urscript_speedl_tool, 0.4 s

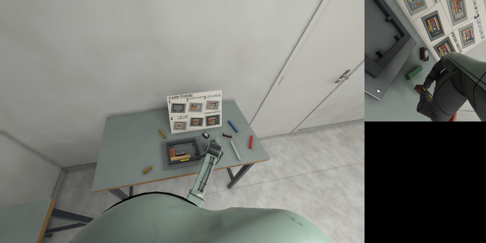R 221 874 472, 39 92 1, -8 3 100, 0, tips 22 41 128, 25 68 131, 8 53 79, -13 50 70. Base. Head -31 50. Camera 939, 0 77 64, 100 0 0

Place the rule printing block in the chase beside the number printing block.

speedl(in_tool([0.102, 0.017, -0.075, -0.62, 0.25, -0.03]), a=5)
rq_move(254)
set_thumb([0.003, 0.008, -0.002])
set_index([0.001, -0.007, -0.004])
set_middle([0.000, 0.000, -0.005])
set_ring([0.000, 0.004, -0.005])
set_base([0.000, 0.000, 0.000])
set_head([0.00, 0.00])
